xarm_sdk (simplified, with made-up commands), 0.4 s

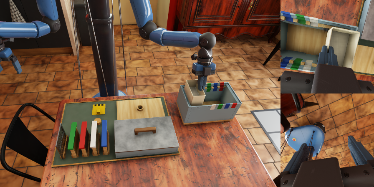R 365 -375 202, 0 0 -100, 0 -100 0, 94. L 392 610 201, 33 7 -94, 20 -98 0, 3. Base. Camera 1110 353 843, -71 -4 -70, -8 100 2
right.set_servo_cartesian([364.6, -375.2, 201.9, 180.0, 0.1, 0.0])
right.set_gripper_position(850)
left.set_servo_cartesian([392.2, 610.4, 200.7, -179.9, -19.9, 11.5])
left.set_gripper_position(24)
base.move(0.0, 0.0, 0.0)

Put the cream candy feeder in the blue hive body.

right.set_servo_cartesian([364.4, -375.8, 201.7, 180.0, 0.0, 0.0])
left.set_servo_cartesian([391.5, 610.7, 149.4, -180.3, -19.9, 11.8])
left.set_gripper_position(0)
base.move(-0.1, -0.1, 0.0)
